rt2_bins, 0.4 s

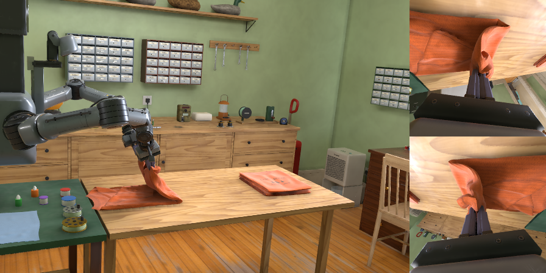R 564 -75 179, 30 44 -84, -94 -1 -34, 7. L 563 83 179, 31 -43 -85, 94 1 34, 4. Base. Camera 6 -1767 692, 43 88 -20, 90 -42 7

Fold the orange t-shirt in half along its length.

0 128 128 128 128 128 128 237 128 128 128 128 128 128 239 94 128 128
